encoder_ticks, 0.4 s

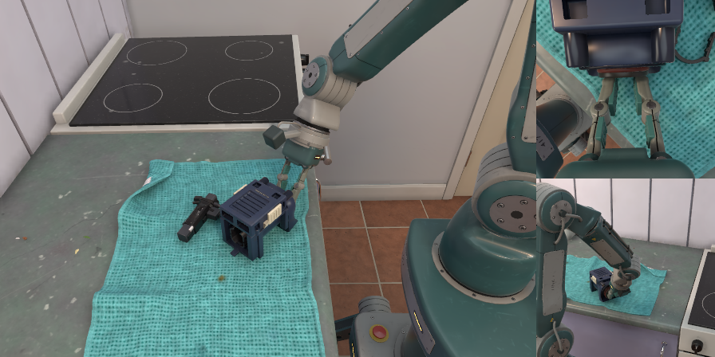R joints 26 3 139 51 42 63, 365 -49 38, 34 42 -84, 79 -62 1, 14. Camera 358 453 507, 5 -76 -65, -100 -5 -3
2339,2076,3629,2624,2530,2762,14

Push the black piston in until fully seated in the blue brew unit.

2316,2071,3620,2620,2529,2792,14
